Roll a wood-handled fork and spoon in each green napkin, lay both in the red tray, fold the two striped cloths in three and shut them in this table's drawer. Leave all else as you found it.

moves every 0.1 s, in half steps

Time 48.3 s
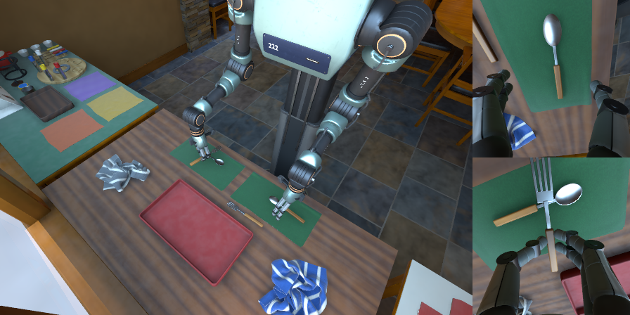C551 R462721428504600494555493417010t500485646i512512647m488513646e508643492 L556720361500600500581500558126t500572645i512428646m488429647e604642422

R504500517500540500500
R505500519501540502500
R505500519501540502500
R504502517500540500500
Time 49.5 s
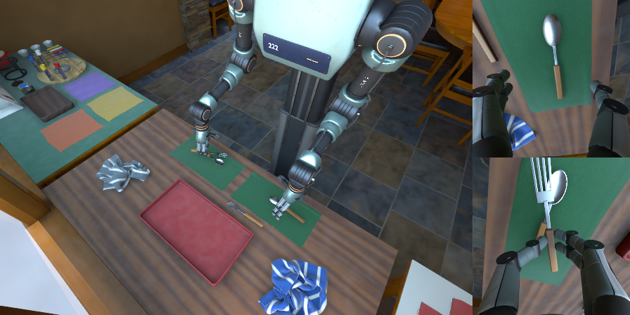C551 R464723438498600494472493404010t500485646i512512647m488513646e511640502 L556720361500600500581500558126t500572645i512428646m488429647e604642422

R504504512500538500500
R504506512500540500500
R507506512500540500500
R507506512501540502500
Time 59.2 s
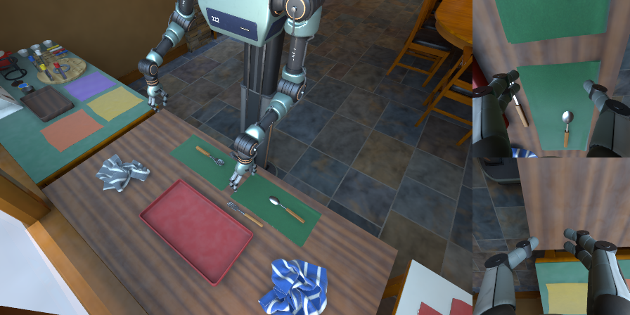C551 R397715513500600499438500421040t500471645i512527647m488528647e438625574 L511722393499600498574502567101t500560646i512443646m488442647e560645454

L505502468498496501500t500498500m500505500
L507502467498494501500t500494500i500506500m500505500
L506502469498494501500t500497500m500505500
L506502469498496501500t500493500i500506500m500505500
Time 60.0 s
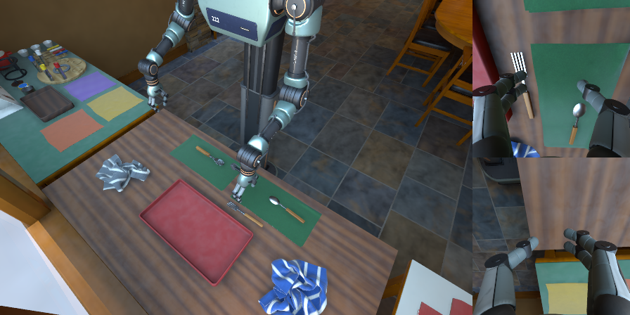C551 R397715513500600499438500421040t500471645i512527647m488528647e438625574 L513723379497600497569504572080t500550646i512454646m488453647e560645443

L506502469500494503500t500497500m500505500
L505502468498494501500t500493500i500505500m500505500
L505502468498496501500t500498500i500504500m500505500
L504500469498496501500t500494500i500505500m500505500
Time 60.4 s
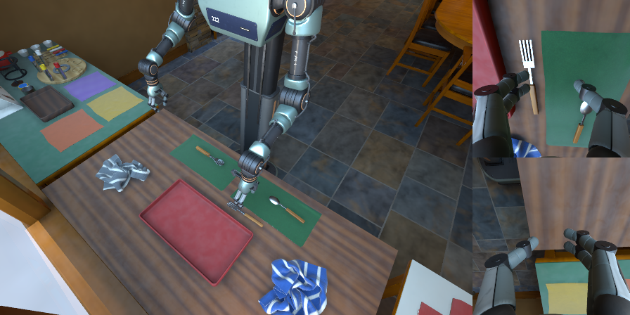C551 R397715513500600499438500421040t500471645i512527647m488528647e438625574 L513724372497600496566505575069t500545646i512459646m488459647e560644437

L506500469498494501500i500505500m500505500
L506502469t500492500i500505500m500505500
L506502469498496501500t500495500i500505500m500505500
L506502469498494501500t500495500i500505500m500505500
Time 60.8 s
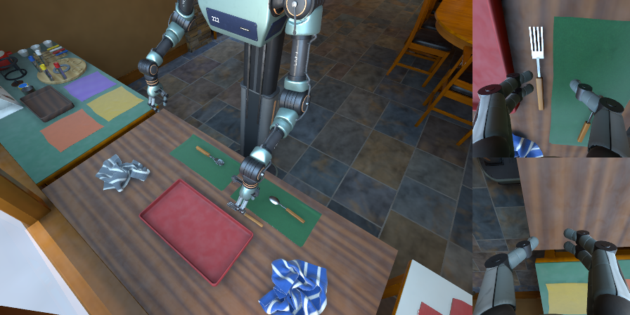C551 R397715513500600499438500421040t500471645i512527647m488528647e438625574 L514725366496600495564506577057t500538646i512464646m488464647e559643432

L505502468t500495500i500505500m500505500
L505502468500496500500t500495500i500505500m500505500
L505502468498494501500t500495500i500505500m500505500
L506502472t500498500i500501500m500501500
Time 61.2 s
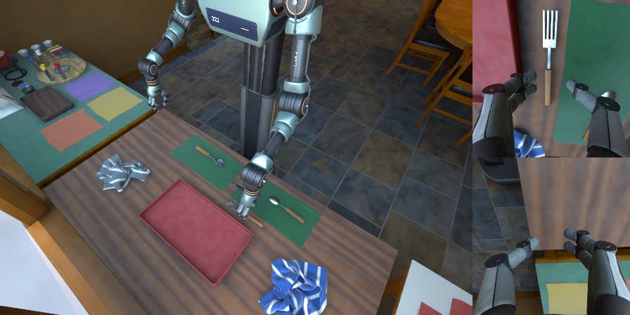C551 R397715513500600499438500421040t500471645i512527647m488528647e438625574 L515725359496600495561507579046t500533646i512470646m488470647e557641426

L505500483t500494498i500504499m500504499
Lt500497500i500501500m500502500
Lt500495499i500503500m500504500
Lt500501501i500499501m500500501
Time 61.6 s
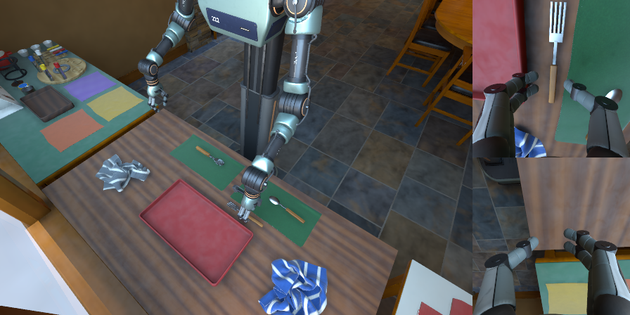C551 R397715513500600499438500421040t500471645i512527647m488528647e438625574 L515726357496600494560507580039t500528645i512472646m488473646e557641424

L501500502t500499500i500502500m500502500
L501508502t500497500i500502500m500502500
L500516503t500497500i500503500m500503500
L499520506501500502500
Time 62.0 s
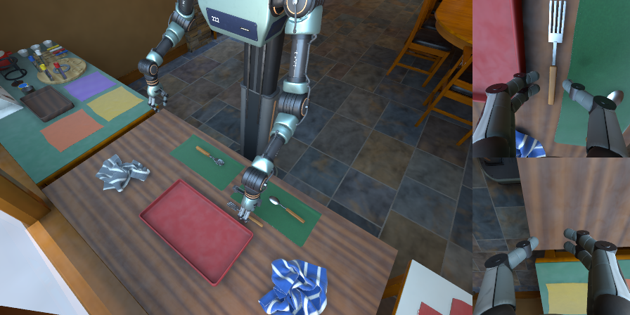C551 R397715513500600499438500421040t500471645i512527647m488528647e438625574 L515727357496600494560507580035t500526645i512474646m488475647e556641424

L501518504t500494499i500505499m500506499
L500514503t500499500i500501500m500501500
L500512503t500495499i500504499m500504499
L501510502t500500501i500502501m500501501
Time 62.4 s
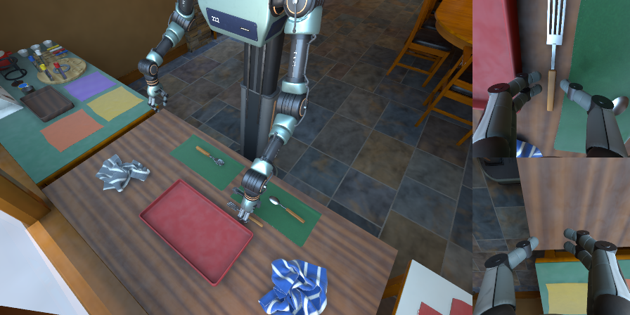C551 R397715513500600499438500421040t500471645i512527647m488528647e438625574 L515731357495600495560507580029t500523645i512477646m488478646e554640423

L501510502t500497500i500502500m500503500
L501508502t500501501m500500501
L501508502m500499500
Lm500499500
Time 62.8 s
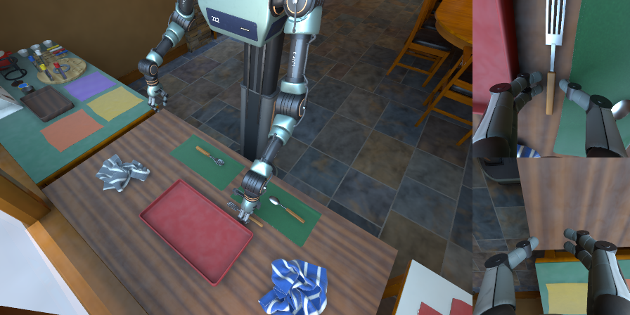C551 R397715513500600499438500421040t500471645i512527647m488528647e438625574 L515733357495600495560507580026t500522645i512479646m488479647e553640423

L501504502t500501500
hold
hold
hold
Lt500496501i500504501m500505500
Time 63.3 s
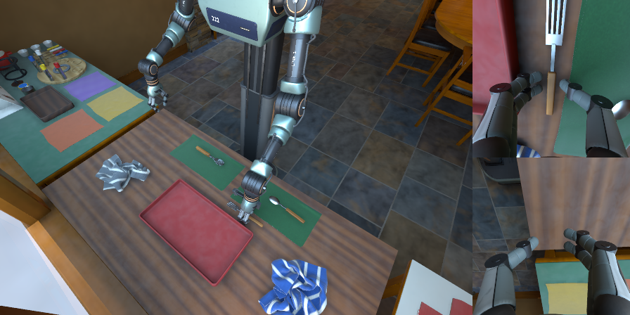C551 R397715513500600499438500421040t500471645i512527647m488528647e438625574 L515733357496600495560507580026t500522645i512479646m488479647e553640422

hold
Li500504500m500505500
Lt500494500i500506500m500505500
L502506499t500494500i500506500m500505500
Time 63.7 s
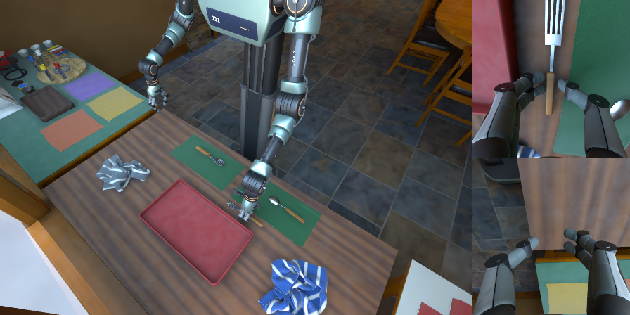C551 R397715513500600499438499421040t500471645i512527647m488528647e438625574 L515733358496600495560506580016t500518646i512484647m488485647e553640422

Lt500494500i500505500m500505500
Lt500494500i500506500m500506500
Lt500499500i500503500m500503500
Lt500496498i500503498m500503498
Lt500493497i500504498m500504498
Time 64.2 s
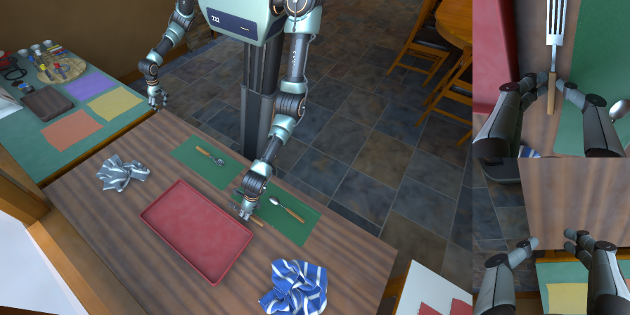C551 R397715513500600499438499421040t500471645i512527647m488528647e438625574 L515733358496600495560507580011t500516646i512488647m488488647e553640422

Lm500503498
Lm500504499
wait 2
L500490500
L500476500
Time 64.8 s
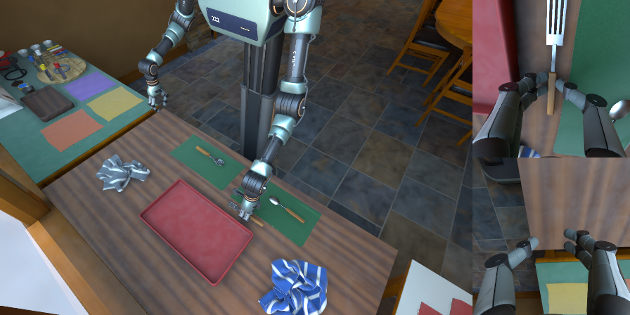C551 R397715513500600499438500421040t500471645i512527647m488528647e438625574 L515733358496600495560507580010t500515645i512488647m488488647e553640423

L502468499
L504468502
L502472503
L502480503
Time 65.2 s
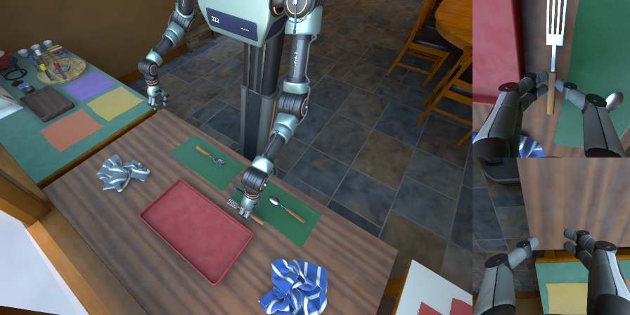C551 R397715513500600500438500421040t500471645i512527647m488528647e438625574 L515727357495600495560507580010t500515645i512488647m488488647e556641424

L506490501i500505498m500505498
L510496500500502500500
L516498500
L522498503500504500500
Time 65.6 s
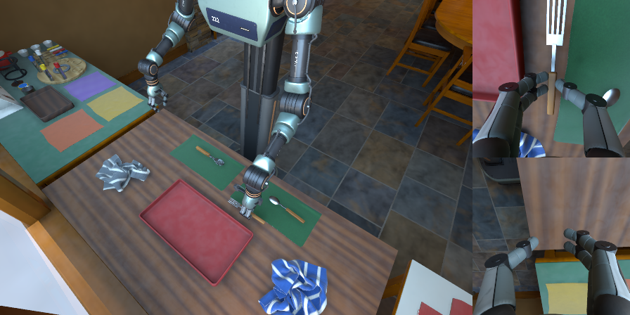C551 R397715513500600499438500421040t500471645i512527647m488528647e438625574 L516726357495600495561507579010t500515645i512488647m488488647e558641425

L532498505
L539500507500504500500
L546500507
L549500507500502500500
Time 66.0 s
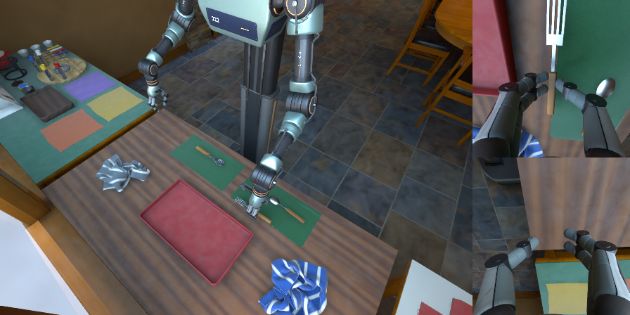C551 R397715513500600499438500421040t500471645i512527647m488528647e438625574 L524726359495600495563507578010t500515645i512488647m488488647e565641426

L558498505500502500500
L562498507500504500500
L569500510500504500500
L574500510
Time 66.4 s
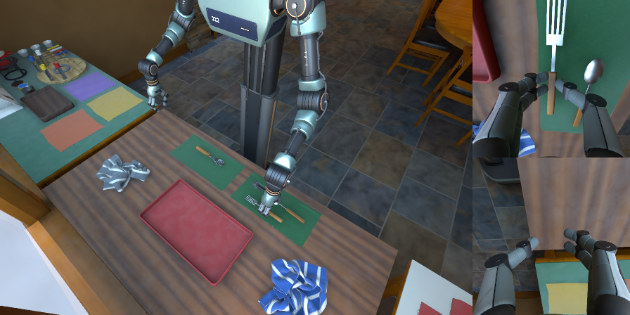C551 R397715513500600499438500421040t500471645i512527647m488528647e438625574 L536726360495600495564507576010t500515645i512488647m488488647e576639427

L579498509500502500500
L583498511500504500500
L588498512
L584500513
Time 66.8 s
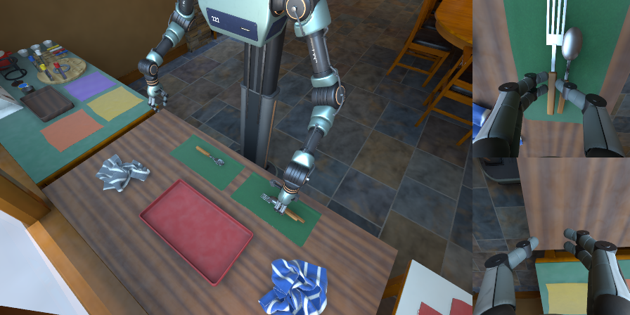C551 R397715513500600499438500421040t500471645i512527647m488528647e438625574 L553726362495600495566507575010t500515645i512488647m488488647e589634429

L555500508500502500500
hold
hold
hold
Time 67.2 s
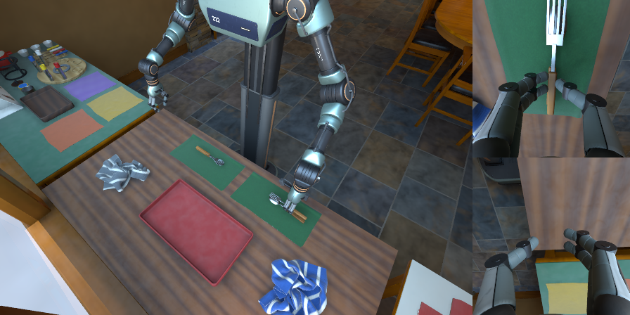C551 R397714513500600499438500421040t500471645i512527647m488528647e438625574 L560726363495600495566507574010t500515645i512488647m488488647e594631429

hold
hold
hold
L500498500
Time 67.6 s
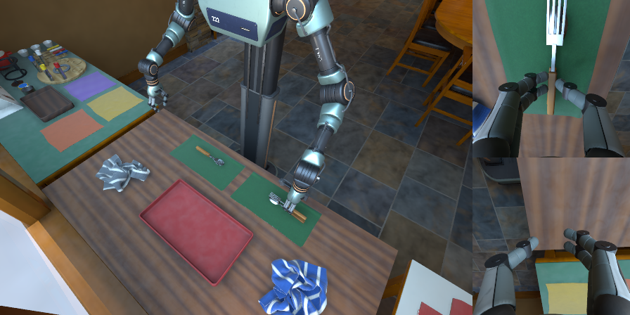C551 R397714513500600499438500421040t500471645i512527647m488528647e438625574 L560726363495600495566507574010t500515645i512488647m488488647e594631429

hold
hold
hold
L501504502
L501510502
